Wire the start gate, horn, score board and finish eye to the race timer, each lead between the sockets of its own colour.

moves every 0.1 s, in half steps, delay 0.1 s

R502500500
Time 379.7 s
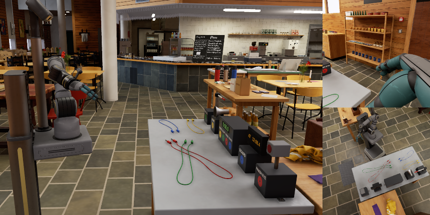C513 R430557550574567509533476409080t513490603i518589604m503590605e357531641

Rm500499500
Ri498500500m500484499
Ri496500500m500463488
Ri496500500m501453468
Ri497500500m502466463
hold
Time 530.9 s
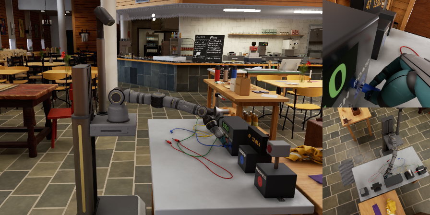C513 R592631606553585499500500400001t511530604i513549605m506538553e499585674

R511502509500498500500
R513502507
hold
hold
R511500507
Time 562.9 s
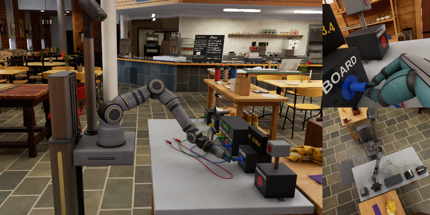C513 R590632559586550506507500400000t514533603i515546606m506538553e496557609

R509504505t500507498i500489496
R509504505
R513502507t501508497i502488495
R515502507t501507498i502489496
R517500508t500505498i501492497
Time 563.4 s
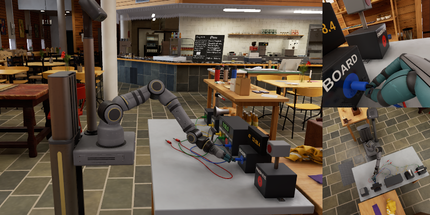C513 R590632560586550506507500400000t513534603i514544605m506538553e496558609

Rt500504499i501494498
Rt500503499m500500501
hold
Ri501495498
Rt500503499m500500501
hold
Rt500504499i501494498
R508500501t500501500i500497499m500499502
R502500498502498500500t500495501i500504500m500500503
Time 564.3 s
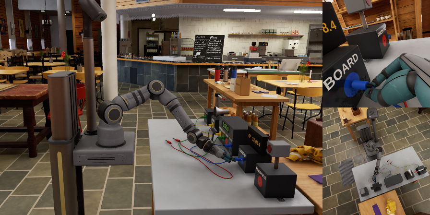C513 R590632561586550506507500400000t513534603i514544605m506538554e496558610

Rt500492501i499508500m500500505
R502500498t499492501i499509501m500500503
R500500496i499508500m500500502
R497500494500500500500t500498500i500506500m500500502
R495498492i500501500
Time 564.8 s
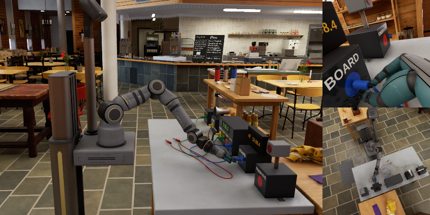C513 R591632561586550507507501400008t513525605i513554605m506537559e496557609

R495498492
Ri500498500m500500501
hold
Rm500500501
hold
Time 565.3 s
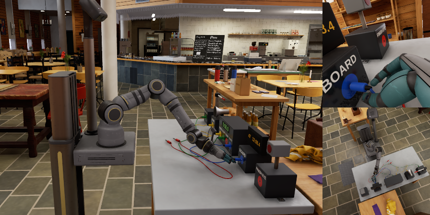C513 R590632560586550507507500400007t513525604i513554605m506537562e496557608

Rm500499501
hold
R500498498t500502500i500498500
R498494500t500505500i500496500
R498492500i500496500
Rt500504500i501495500
R500494500t501513495i502487495m500500499
Rt500502500i500498500m499500500
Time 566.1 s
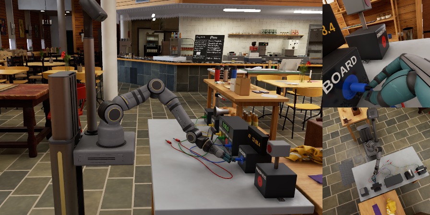C513 R590631560586550507507500400000t513531604i514547605m506536562e496556609

Rt501513495i502488495m500500499
Rt503525488i505476487m500500498
Rt505532481i507469480m500500497
Rt504528484i506472483m500500497
Rt501521488i505477486m500500497
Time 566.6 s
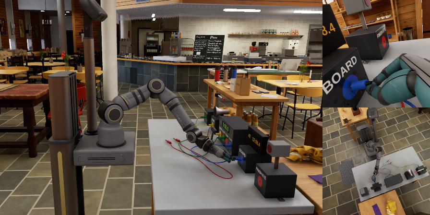C513 R590631560586550507507500400000t516540601i514543603m505536559e496556609

Rt500514493i504482491
R502500496t498507497i502488495m500500497
R506500497t498502500i501494498
R508500499t498500500i501495498m500500497
Rt498501500
R506502503t498501500i501495499m500501498
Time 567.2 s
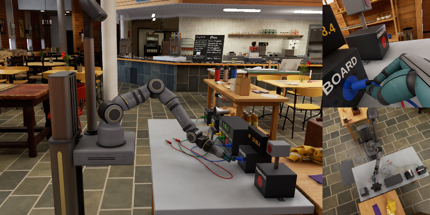C513 R590631560586550506507500400000t515537603i514545604m505537555e496556609

hold
Rt498496501i499503501m500498507
R500500500t499496501m500499510
Rm500500510
Rm499502507
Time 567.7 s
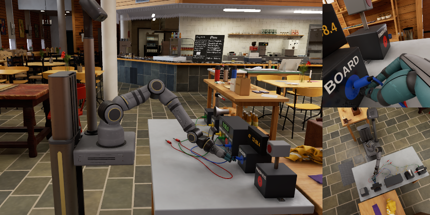C513 R591631560586550507507500400000t513532604i513547605m506536561e496557609

hold
hold
Rm500501500
hold
R500502498m501500499
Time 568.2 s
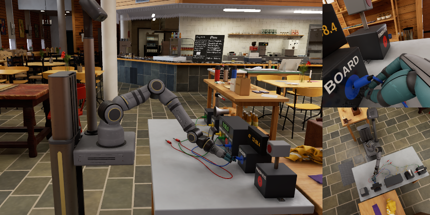C513 R591631560586550507507500400000t513531604i513548606m505537565e496556609

R500506498m501500499
R500510498m500500499
R500514496m500500498
R500516496
R500514498
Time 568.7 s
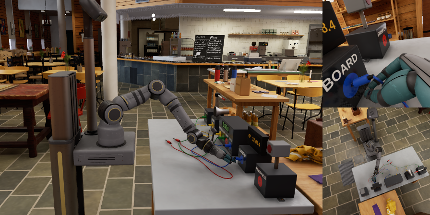C513 R590633560586550507507500400000t513531604i513548606m505537563e497558608

Rm500499499
hold
hold
hold
R500500498
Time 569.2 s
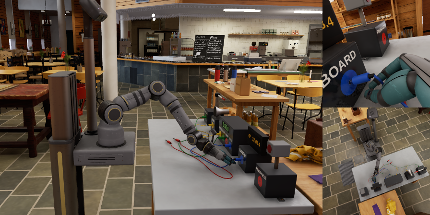C513 R590634560586550507507500400000t513531604i513548606m505536562e497558608

Rt500498500i500502500m499500501
Rt500492500i499507500
Rt500489500i499511500
hold
hold
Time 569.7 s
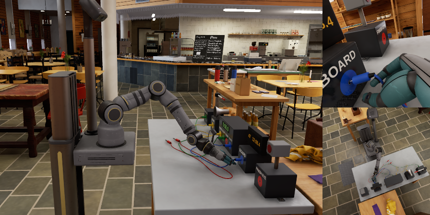C513 R590634560586550507507500400012t513522604i513556605m505537563e497558608

hold
Ri500501500m501500500
hold
hold
R502500498
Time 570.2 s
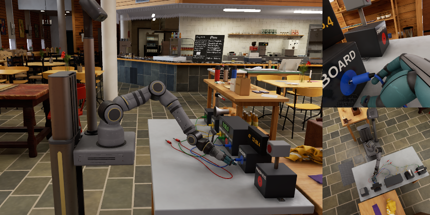C513 R590634560586550507507500400015t513520604i513559605m506537563e497558608

R502500496
hold
R501500494
hold
Rm499500499
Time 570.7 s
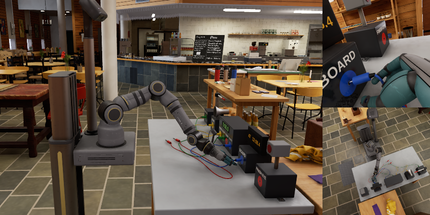C513 R591634559586550507507500400015t513520604i513559605m506537563e497559608

hold
hold
hold
R504494496498494504500
R507488493499488508500
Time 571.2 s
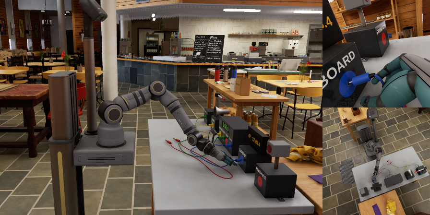C513 R591634559586551507508500400015t513520604i513559605m505537562e497558608

R511482491497482514500
R515480490498478518500m501500501
R515480492496478519500
R514482495498480516500
R510488499497486510500
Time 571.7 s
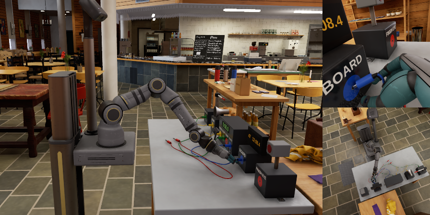C513 R593631558579560517521500402015t513520604i513559605m506537562e498553601

R506492497499492506500
hold
hold
R500500500
Rm499499500
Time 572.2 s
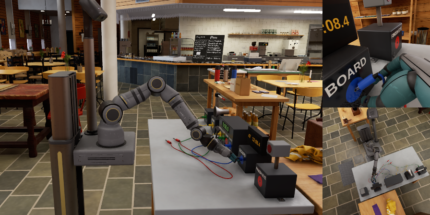C513 R594630558576562519524500403015t513520604i513559606m506537563e497551599

hold
hold
hold
R500500502
Rm500501500
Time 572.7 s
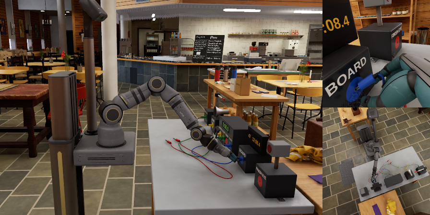C513 R594630558576562519524500403014t513520604i513559606m505536562e497551599

hold
hold
hold
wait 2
R500504498
R498508498500498502500
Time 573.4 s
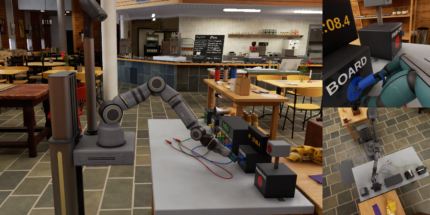C513 R593631558576562519524500403015t513520604i513559606m505537562e497552599

R496514496500496502500
R496520496498496504500
R494522497499494506500
R492524497499494508500m501500501
R489522493497494510500
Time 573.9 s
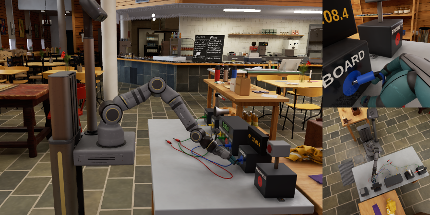C513 R592634558574564521527500404015t513520604i513559606m505537562e498552597

R487520491495496515500
R485518489496496517500
R485516489496496519500m500500499
R487512489496496517500m499500499
R489510491495496513500
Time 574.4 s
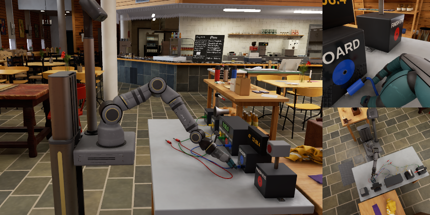C513 R589638556566572521530500405015t513520604i513559606m506537562e499552596

hold
hold
hold
hold
hold
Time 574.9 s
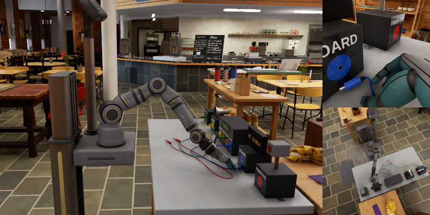C513 R588639555564574521531500405015t513520604i513559606m505537562e499552596

R500496500500500502500
R502492502
R509488507497500508500
R516488515495500515500
R518496518494500519500
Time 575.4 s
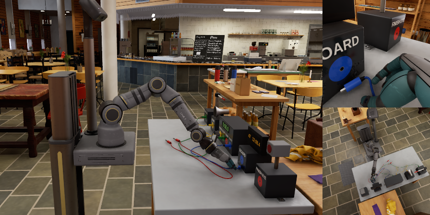C513 R589638556561577520531500405015t513520604i513559606m505537562e498553599

R518502518494500517500
R511508513495500513500
R502512504
R493510493
R486506483
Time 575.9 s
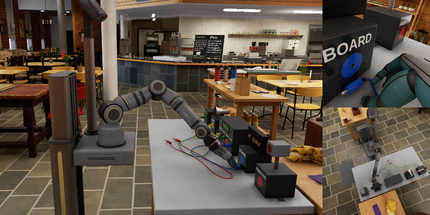C513 R591640558554582518531500405015t513520604i513559605m505537562e499558604

R477502476
R473500469
R468500465
R468498465
R471496471
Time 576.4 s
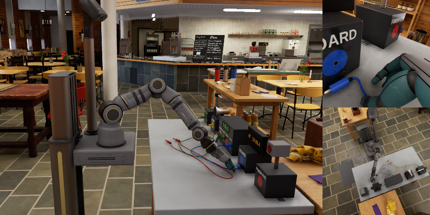C513 R586640553554582517531500405015t513520604i513559605m505537562e498553599

R475494474
R484482480500498500500
R490470483502494500500
R493452475502478502500
R495438466502464502500
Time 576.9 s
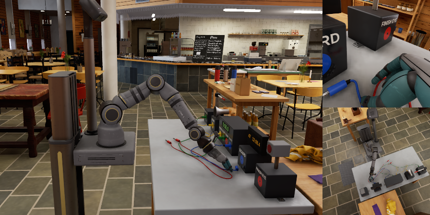C513 R582636549553582520534500406015t513520604i513559605m505537562e496546591

R496434460500456500500
R498436464500458498500
R501452474500470496500
R501470486500482498500
R501486494
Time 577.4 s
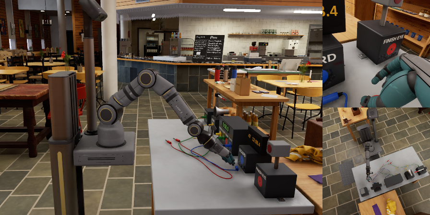C513 R582627543548582532555500416015t513520604i513559605m505537562e488537568

hold
hold
hold
R514484501500482500500t500498500i500502500
R526472499500464500500
